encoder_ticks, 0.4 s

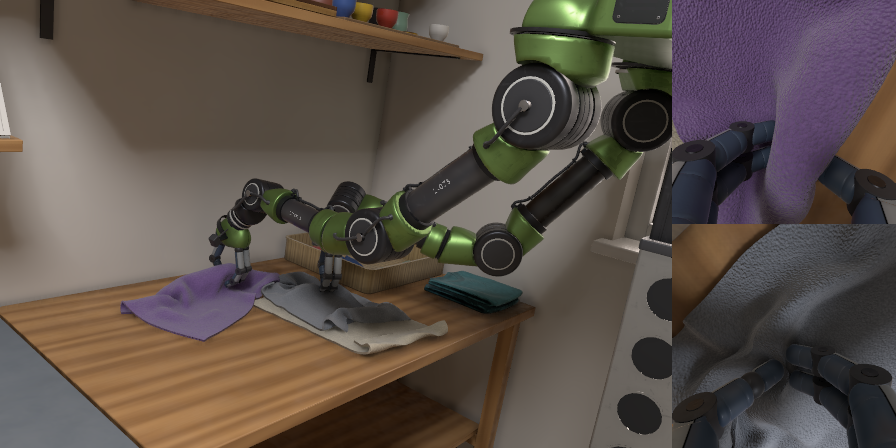R joints -30 29 74 -34 -82 -122, 628 21 40, 0 0 -100, -87 50 0, 2, tips 0 -9 143, 12 10 145, -12 10 145. L joints -3 40 55 -12 -53 -161, 778 205 36, 6 0 -100, 98 21 5, 6, tips 0 11 142, 12 -12 144, -12 -12 144. Torso joints 588. Base. Camera -284 1087 533, 63 -74 -23, -73 -67 13
1709,2381,2895,1659,1109,659,2,0,-9,143,12,10,145,-12,10,145,2015,2500,2679,1914,1442,211,6,0,11,142,12,-12,144,-12,-12,144,588,0,0,2048

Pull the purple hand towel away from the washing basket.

1710,2388,2945,1656,1055,642,0,0,10,133,12,-5,138,-12,-5,138,2012,2460,2795,1910,1415,207,0,0,-8,133,12,3,138,-12,3,138,588,0,0,2048
